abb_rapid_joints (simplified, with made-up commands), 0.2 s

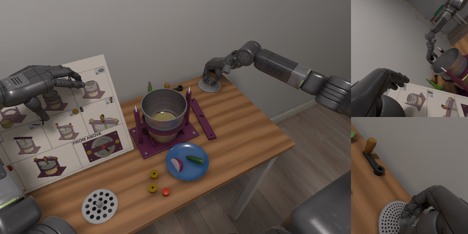R joints 62 31 -54 63 57 -51 2, 677 -222 20, 8 3 -100, 93 35 9, 9, tips 15 33 125, 24 59 126, 6 56 126, -10 40 66, -21 39 59. L joints 61 42 -7 68 98 -95 -67, 563 333 259, 32 -39 -87, -18 87 -45, 96, tips 15 12 123, 21 -106 124, 4 -106 125, -13 -107 122, -28 -104 102. Torso joints 266. Base. Camera 73 301 666, 57 -34 -75, -48 -87 2
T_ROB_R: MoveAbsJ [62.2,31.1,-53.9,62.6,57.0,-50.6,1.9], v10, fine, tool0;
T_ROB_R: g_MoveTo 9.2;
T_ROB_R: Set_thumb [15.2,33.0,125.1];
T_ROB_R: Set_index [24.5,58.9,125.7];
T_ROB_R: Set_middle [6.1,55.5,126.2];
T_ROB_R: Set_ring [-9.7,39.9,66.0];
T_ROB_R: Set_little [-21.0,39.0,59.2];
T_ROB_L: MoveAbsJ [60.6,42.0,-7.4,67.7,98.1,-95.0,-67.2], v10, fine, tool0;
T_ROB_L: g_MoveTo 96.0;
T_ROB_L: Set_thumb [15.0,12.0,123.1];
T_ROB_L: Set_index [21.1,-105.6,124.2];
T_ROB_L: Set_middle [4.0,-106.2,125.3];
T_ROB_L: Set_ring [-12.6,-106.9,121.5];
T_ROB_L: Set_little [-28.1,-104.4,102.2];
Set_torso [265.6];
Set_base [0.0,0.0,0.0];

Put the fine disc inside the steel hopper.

T_ROB_R: MoveAbsJ [62.3,31.2,-53.9,62.5,57.1,-50.7,1.7], v10, fine, tool0;
T_ROB_R: g_MoveTo 0.0;
T_ROB_R: Set_thumb [16.2,46.6,120.0];
T_ROB_R: Set_index [23.3,54.7,123.7];
T_ROB_R: Set_middle [6.1,49.7,123.0];
T_ROB_R: Set_ring [-9.7,39.9,63.0];
T_ROB_R: Set_little [-21.0,39.0,57.2];
Set_base [0.0,-0.1,0.0];
